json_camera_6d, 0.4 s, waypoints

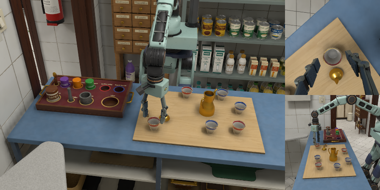R 49 87 1290, 0 82 58, -86 -30 42, 72. Base. Camera 904, 0 -82 -58
{"arm": {"position": [0.049, 0.087, 1.290], "rotation": [-0.518, 0.492, -0.699, -0.855, -0.299, 0.423], "gripper": 0.072}, "base": [0.000, 0.000, 0.000]}

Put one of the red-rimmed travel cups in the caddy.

{"arm": {"position": [0.048, 0.106, 1.304], "rotation": [-0.518, 0.493, -0.699, -0.855, -0.299, 0.423], "gripper": 0.072}, "base": [0.000, 0.000, 0.000]}
